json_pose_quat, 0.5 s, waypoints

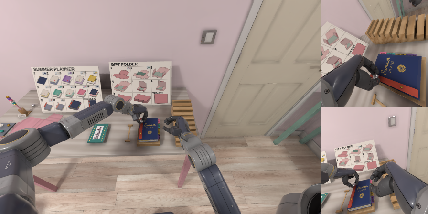R 481 -64 178, 49 62 -61, 85 -48 20, 13, tips 15 33 124, 24 61 126, 6 61 125, -10 40 66, -21 39 60. L 605 62 72, 0 -1 -100, -67 74 0, 10, tips 14 -32 124, 24 -56 125, 6 -59 125, -10 -43 56, -22 -42 51. Base. Camera 114 -7 664, 71 -6 -70, -8 -100 0
{"right": {"position": [0.481, -0.064, 0.178], "rotation": [0.139, -0.753, -0.489, -0.417], "gripper": 0.013, "thumb": [0.015, 0.033, 0.124], "index": [0.024, 0.061, 0.126], "middle": [0.006, 0.061, 0.125], "ring": [-0.010, 0.040, 0.066], "little": [-0.021, 0.039, 0.060]}, "left": {"position": [0.605, 0.062, 0.072], "rotation": [0.001, 0.358, -0.934, 0.003], "gripper": 0.010, "thumb": [0.014, -0.032, 0.124], "index": [0.024, -0.056, 0.125], "middle": [0.006, -0.059, 0.125], "ring": [-0.010, -0.043, 0.056], "little": [-0.022, -0.042, 0.051]}, "base": [0.000, 0.000, 0.000]}

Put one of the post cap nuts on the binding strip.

{"right": {"position": [0.482, -0.064, 0.178], "gripper": 0.014, "thumb": [0.015, 0.032, 0.124], "middle": [0.006, 0.061, 0.126], "ring": [-0.010, 0.040, 0.065]}, "left": {"position": [0.606, 0.063, 0.072], "gripper": 0.029, "thumb": [0.014, -0.021, 0.124], "index": [0.024, -0.071, 0.125], "middle": [0.006, -0.071, 0.126], "ring": [-0.010, -0.042, 0.060], "little": [-0.021, -0.040, 0.053]}}
